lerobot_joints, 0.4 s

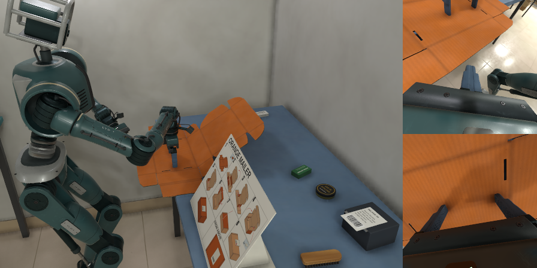R joints 59 13 -77 84 59 -91 67, 452 -9 795, 2 0 -100, 0 -100 0, 110. L joints -19 66 -40 133 12 -18 20, 268 135 783, 48 -65 -59, -80 -61 2, 0. Torso joints 382. Base. Camera 299 -1402 1649, 17 87 -47, 98 -21 -2
{"right_j1.pos": 59.2, "right_j2.pos": 12.9, "right_j3.pos": -76.8, "right_j4.pos": 83.7, "right_j5.pos": 58.8, "right_j6.pos": -91.3, "right_j7.pos": 67.0, "right_grip.pos": 100, "left_j1.pos": -18.7, "left_j2.pos": 65.6, "left_j3.pos": -40.5, "left_j4.pos": 132.9, "left_j5.pos": 12.3, "left_j6.pos": -18.1, "left_j7.pos": 20.2, "left_grip.pos": 0, "t1.pos": 381.5, "forward.pos": 0.0, "left.pos": 0.0, "turn_left.pos": 0.0}

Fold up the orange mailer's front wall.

{"right_j1.pos": 57.3, "right_j2.pos": 16.9, "right_j3.pos": -76.5, "right_j4.pos": 86.2, "right_j5.pos": 59.1, "right_j6.pos": -90.2, "right_j7.pos": 65.8, "right_grip.pos": 100, "left_j1.pos": -11.3, "left_j2.pos": 57.9, "left_j3.pos": -47.1, "left_j4.pos": 127.1, "left_j5.pos": 14.0, "left_j6.pos": -20.6, "left_j7.pos": 15.9, "left_grip.pos": 0, "t1.pos": 380.7, "forward.pos": 0.0, "left.pos": 0.0, "turn_left.pos": 0.0}
